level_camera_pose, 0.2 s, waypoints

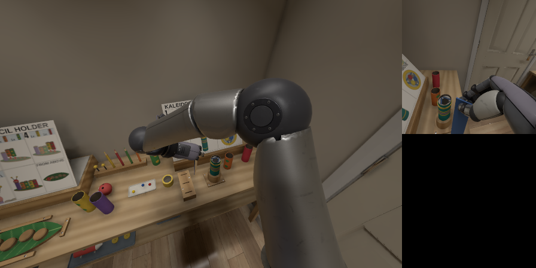R -17 361 339, 21 79 58, 95 -3 -31, 0, tips 13 32 104, 19 43 105, 4 43 105, -9 36 47. Base. Head -19 39. Camera 639, 0 63 77, 100 0 0
R496590335521579558595497469000t500500500i500500500m500500500r500500500 B500500500 E500500

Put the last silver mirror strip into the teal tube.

R499586337508579560599497490000t501510497i499496498m500496498
